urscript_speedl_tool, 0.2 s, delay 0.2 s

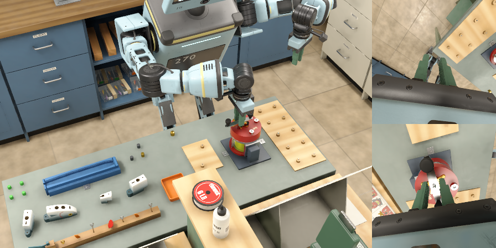R 172 1261 1267, 0 100 0, -39 -1 92, 23. L 421 1204 1546, 0 100 0, -63 0 -77, 23. Base. Camera 1424, -1 71 70, 100 2 0

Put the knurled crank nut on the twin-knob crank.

speedl(in_tool([0.111, 0.109, -0.095, 0.00, 0.00, -0.64]), a=5) # right
rq_move(193) # right
speedl(in_tool([0.000, 0.000, 0.000, 0.00, 0.00, 0.00]), a=5) # left
rq_move(202) # left
set_base([0.000, 0.000, 0.00])
